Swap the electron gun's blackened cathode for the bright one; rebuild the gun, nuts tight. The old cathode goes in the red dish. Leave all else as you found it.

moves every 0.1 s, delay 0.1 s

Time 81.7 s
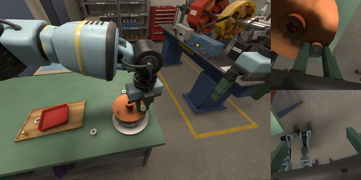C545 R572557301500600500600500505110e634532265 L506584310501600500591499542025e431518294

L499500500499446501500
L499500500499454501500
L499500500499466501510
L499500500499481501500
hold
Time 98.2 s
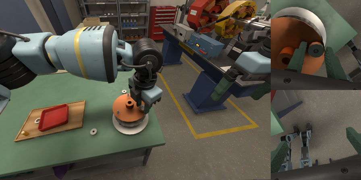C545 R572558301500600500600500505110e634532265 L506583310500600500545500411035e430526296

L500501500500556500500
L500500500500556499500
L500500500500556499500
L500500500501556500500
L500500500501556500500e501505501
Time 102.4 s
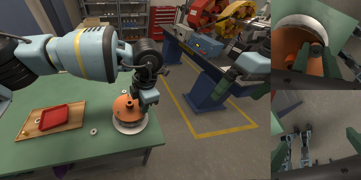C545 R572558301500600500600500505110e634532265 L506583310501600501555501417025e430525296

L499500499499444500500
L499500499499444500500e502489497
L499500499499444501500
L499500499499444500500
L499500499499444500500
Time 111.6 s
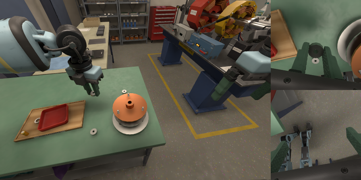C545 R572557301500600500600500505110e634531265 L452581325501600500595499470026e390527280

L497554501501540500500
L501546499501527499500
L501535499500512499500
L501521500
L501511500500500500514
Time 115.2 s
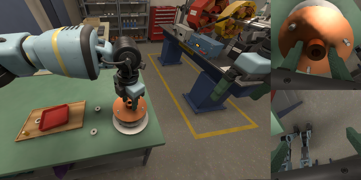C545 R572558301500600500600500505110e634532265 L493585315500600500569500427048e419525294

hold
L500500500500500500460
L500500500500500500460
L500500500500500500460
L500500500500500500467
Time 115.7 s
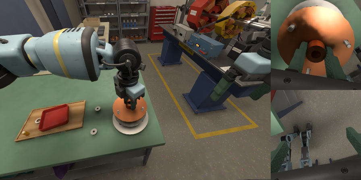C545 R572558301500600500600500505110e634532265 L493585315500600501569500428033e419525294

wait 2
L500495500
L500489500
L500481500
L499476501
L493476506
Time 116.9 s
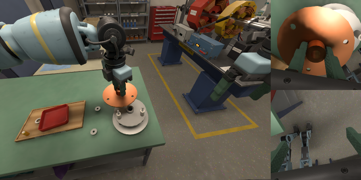C545 R572558301500600500600500505110e634532265 L480575326500600500569500428033e412523291

L462501535e486504496
L462503535e488506497
L464510533e490511498
L465518532e493514500
L467524530e496514501
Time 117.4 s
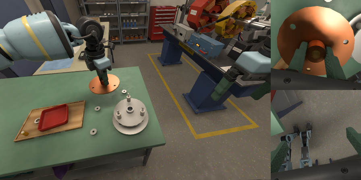C545 R572557301500600500600500505110e634531265 L459578344500600500569500428033e405526289

L467526530
L468528529
L470528528
L476532523
L483535516501500500500
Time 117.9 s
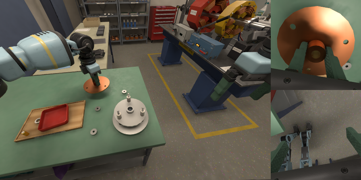C545 R572558301500600500600500505110e634532265 L440597360500600500569500428033e406538291

L492532508
L498524502
L502514499
L502509499500500500515
hold
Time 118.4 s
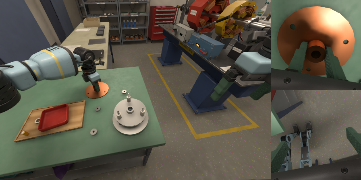C545 R572558301500600500600500505110e634532265 L438609363500600501569501428037e407545292

hold
hold
hold
hold
hold
L499492500
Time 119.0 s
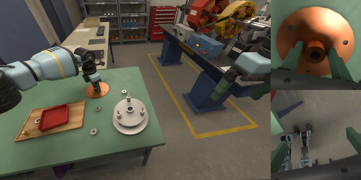C545 R572558301500600500600500505110e634532265 L438609363500600501569500428048e407545292

L500483499
L507472496500501500500
L515467490500502500484
L527468482
L536473475500501500500
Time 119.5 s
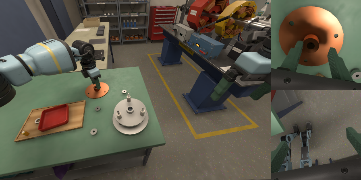C545 R572558301500600500600500505110e634532265 L441599361500600501568500427045e406539292

L540475473500502500500e504481500
L540476473
L541476472499501500500
L541477472499501500500
L541481472500502500500
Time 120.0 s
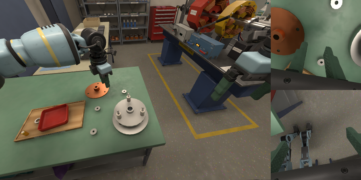C545 R572557301500600500600500505110e634532265 L464584345500600501566501425032e409529292

L542485471
L543491471499501500500
L541496472499501500500
L531499479
L520499486500501499500
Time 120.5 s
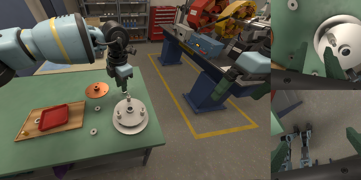C545 R572557301500600500600500505110e634532265 L487578330499600501564501423032e420525294

L510500493
L503500498
hold
hold
L500505501
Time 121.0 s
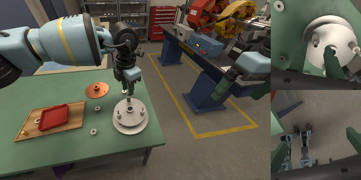C545 R572557301500600500600500505110e634532265 L490578328500600501564500423032e421525294

L500511500
L500520500e499506501
L499525500
L500522500
L500515500
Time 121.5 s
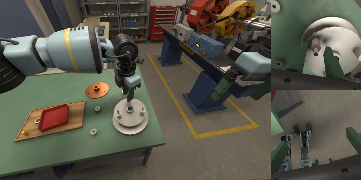C545 R572558301500600500600500505110e634532265 L490587328500600500564500423032e421528295

L500507500
hold
hold
L500500500500500500468
hold
hold
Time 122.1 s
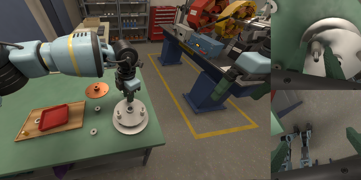C545 R572558301500600500600500505110e634532265 L490590328500600501564500423025e421530295

hold
hold
hold
L500490500
L500479500
L500467500
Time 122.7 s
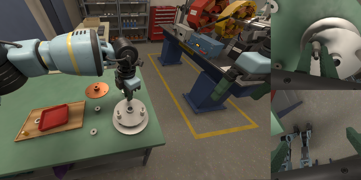C545 R572558301500600500600500505110e634532265 L490587328500600501564500423016e421529295

L499461501
L493468507
L484482515
L473495525
L465502534
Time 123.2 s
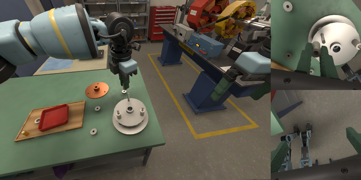C545 R572558301500600500600500505110e634532265 L486573332500600501564500423016e419523294

L462510537
L464518534
L473532525
L483544515
L493552507e498521503
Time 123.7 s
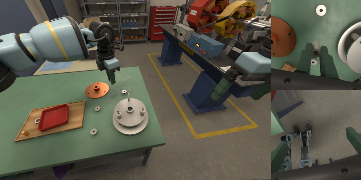C545 R572558301500600500600500505110e634532265 L468583348500600500564500423016e414529293

L498552502e500521503
L501543500
L501532499
L500519500
L500510500500500500516
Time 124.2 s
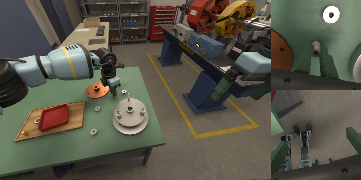C545 R572558301500600500600500505110e634532265 L467606350500600500564500423016e414540295

hold
L500501500
L500500500
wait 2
L500490500
L500479500
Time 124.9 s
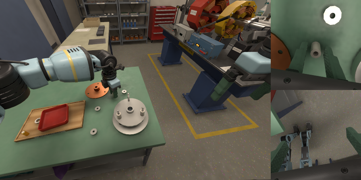C545 R572558301500600500600500505110e634532265 L467607350500600500564500423032e414542295

L500463500
L500452498
L503447491
L507453480
L512468464
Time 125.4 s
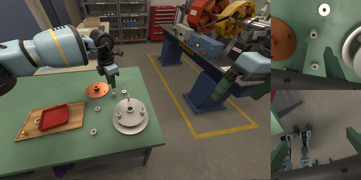C545 R572558301500600500600500505110e634532265 L468585347500600501564500423032e412532293

L515484452
L516494447e488488494
L517499446
L517500446
L516500448
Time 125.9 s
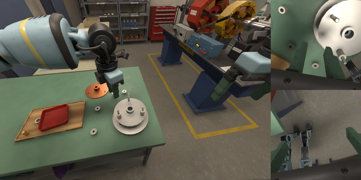C545 R572558301500600500600500505110e634532265 L477578321500600501564501423032e406524290

L513500460
L509501473
L505501487
hold
hold
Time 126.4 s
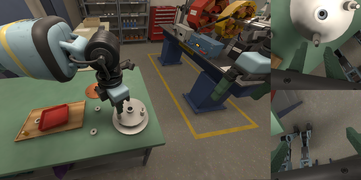C545 R572558301500600500600500505110e634532265 L482578306500600501564501423032e406522289

L500500500
L500501500
L500505500
L500512500
L500520499
L501526499e502509503
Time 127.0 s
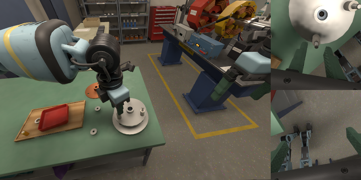C545 R572558301500600500600500505110e634532265 L482581306500600501564500423032e406523289

L501523500
L500515500
L500507500
hold
hold
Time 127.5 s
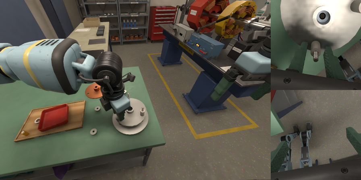C545 R572557301500600500600500505110e634532265 L482590305500600500564500423032e407527290

L500500500500500500468
hold
hold
hold
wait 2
L500490500
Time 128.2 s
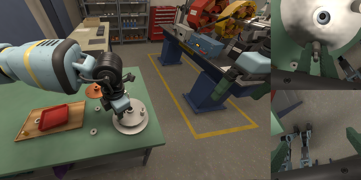C545 R572557301500600500600500505110e634532265 L482590305500600501564500423016e407527291

L500479500
L500467500
L498461501
L490468503
L479482505
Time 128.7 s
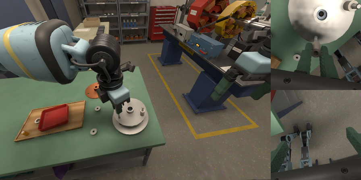C545 R572557301500600500600500505110e634532265 L482577305500600501564500423016e406521289

L464495508
L452502510e463505481
L447509511e460510478
L450516511e464512478
L462531507e473519485
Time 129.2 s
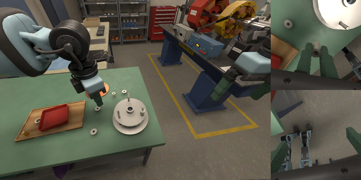C545 R572558301500600500600500505110e634532265 L459575310501600500564500423016e387524278

L476543505e482523491
L489552503e492526499
L497553500e498525503
L500543499e502519504
L501532500
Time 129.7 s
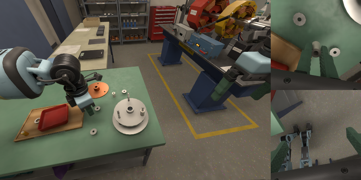C545 R572557301500600500600500505110e634532265 L450597312500600500564500423016e382535276

L500520500
L500511500500500500516
L500504500
hold
hold
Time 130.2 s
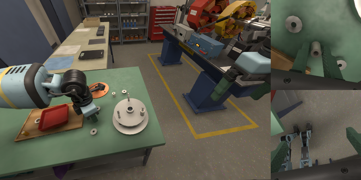C545 R572558301500600500600500505110e634532265 L450608312500600500564500423032e382540277

hold
hold
L500491500
L500480500
L500465500
L501453501
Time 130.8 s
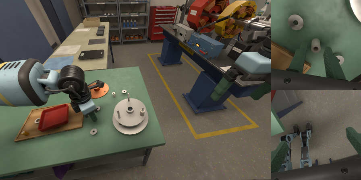C545 R572558301500600500600500505110e634532265 L450599312500600500564500423032e382536276

L509449500e506474501
L519453499e515474508
L534467498e527480516
L547481498e538485523
L554493497e544489525
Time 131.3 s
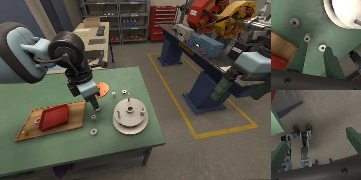C545 R572558301500600500600500505110e634532265 L461579311500600500564500423032e388526279

L555498497
L555500496
L555501496
L555500497
L552500498
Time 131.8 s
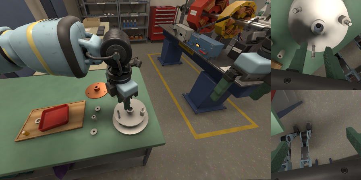C545 R572558301500600500600500505110e634532265 L491578310500600500564500423032e413523292

L539500498
L525500498
L512500499
hold
hold
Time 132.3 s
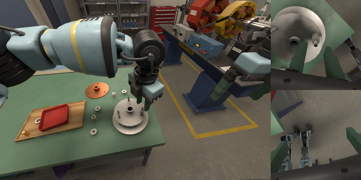C545 R572558301500600500600500505110e634532265 L506579310500600500564500423032e430523295

hold
L500505500
L500512500e500502501
L499521500
L499525500
L500522500
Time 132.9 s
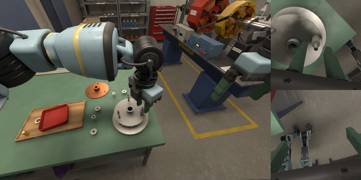C545 R572558301500600500600500505110e634532265 L506583310500600500564500423032e430524296

L500515500
L500508500
hold
hold
L500500500500500500468
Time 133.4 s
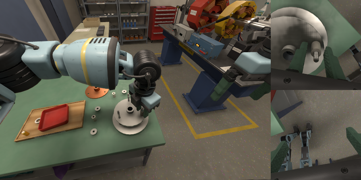C545 R572558301500600500600500505110e634532265 L506590310500600500564500423032e430528297

hold
hold
hold
hold
hold
L500490500
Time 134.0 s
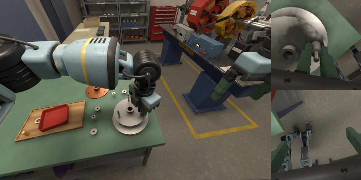C545 R572558301500600500600500505110e634532265 L506590310500600500564500423016e430528297

L500479500
L500467501
L499461501
L491468506
L481482512
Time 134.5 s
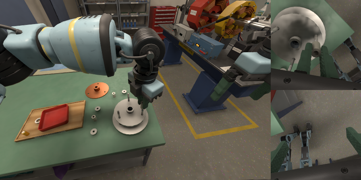C545 R572558301500600500600500505110e634532265 L505576310500600501564500423016e430522295

L468494519
L458500526
L453503529
L452503529e467504492
L452502529
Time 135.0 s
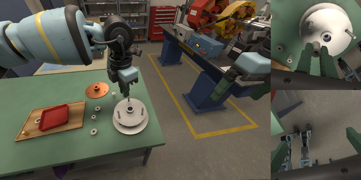C545 R572558301500600500600500505110e634532265 L485574322500600500564500423016e416522292

L453502529
L454508528
L457515526
L467529520
L479543513
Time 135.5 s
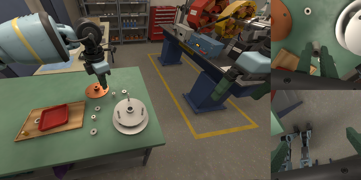C545 R572557301500600500600500505110e634532265 L460578336500600500564500423016e401526288

L490552506e493522500
L497552502501500500500
L501544500
L501532499
L501520499
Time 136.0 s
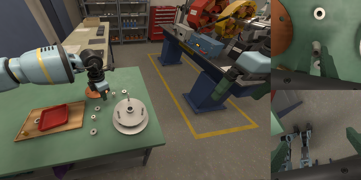C545 R572557301500600500600500505110e634531265 L456603338500600500564500423016e398538288

L500511500500500500516
L500504500
hold
hold
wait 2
L500491500
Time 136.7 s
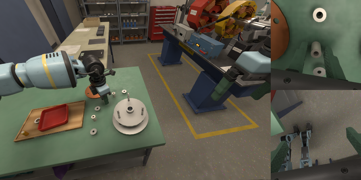C545 R572557301500600500600500505110e634531265 L456607338500600500564500423032e399541288

L500479500
L500464500500501500500
L501453500
L508448495500502500500e505473499
L517452489e509473500
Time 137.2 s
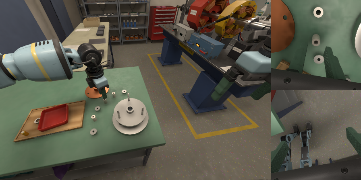C545 R572557301500600500600500505110e634531265 L457591338500600501563500422032e399532287

L529467480500502500500
L539483473500502500516
L545493469
L546498469500501500500
L545500469499501500500
